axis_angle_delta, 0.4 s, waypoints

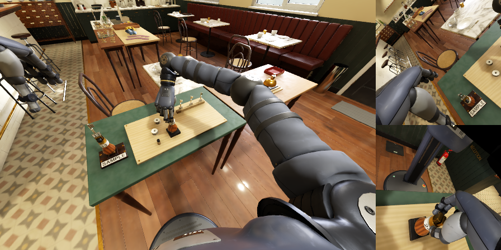R 537 -73 942, -1 1 -100, -91 42 1, 24, tips 15 27 125, 24 65 125, 6 66 126, -10 40 66, -21 39 60. L 468 217 1172, 0 0 -100, -100 0 0, 96, tips 15 12 123, 21 -106 124, 4 -106 125, -13 -107 122, -28 -104 102. Base. Camera 126 -23 1336, 64 -20 -74, -30 -95 0

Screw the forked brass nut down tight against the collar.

right position: 0.0 0.0 0.0; rotation: -0.13 -0.06 0.99 5.3; gripper: 0.7; thumb: 0.1 0.6 -0.1; index: -0.1 -0.4 0.0; middle: 0.0 -0.4 -0.1; ring: 0.0 0.0 0.0; little: 0.0 0.0 0.0
left position: 0.0 0.0 0.1
base: 0.0 0.0 0.0
